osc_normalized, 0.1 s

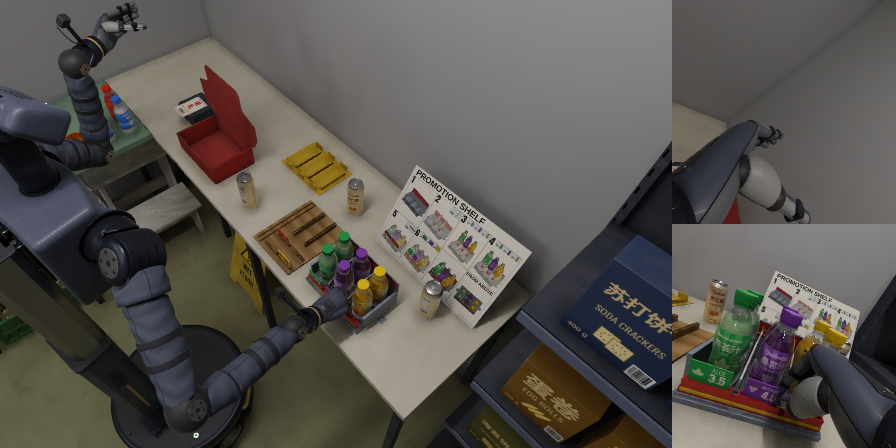R 428 -465 66, 48 13 -87, 85 -32 42, 0, tips 15 38 125, 16 52 126, 6 44 66, -10 42 59, -22 40 53. L 546 331 607, 92 -40 5, -40 -92 -1, 96, tips 15 12 123, 21 -106 124, 4 -106 125, -13 -107 122, -28 -104 102. Base. Camera -69 -867 1272, 47 38 -80, 62 -78 -1

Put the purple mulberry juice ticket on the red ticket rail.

[-0.008, -0.002, 0.036, 0.000, 0.000, 0.000, 1.00, 0.000, -0.018, 0.006, 0.000, 0.022, 0.007, 0.000, 0.000, 0.000, 0.000, 0.000, 0.000, 0.000, 0.000, 0.000, 0.000, 0.000, 0.000, 0.000, 0.000, 0.000, -1.00, 0.000, 0.000, 0.000, 0.000, 0.000, 0.000, 0.000, 0.000, 0.000, 0.000, 0.000, 0.000, 0.000, 0.000, 0.000, 0.000, 0.000, 0.000]
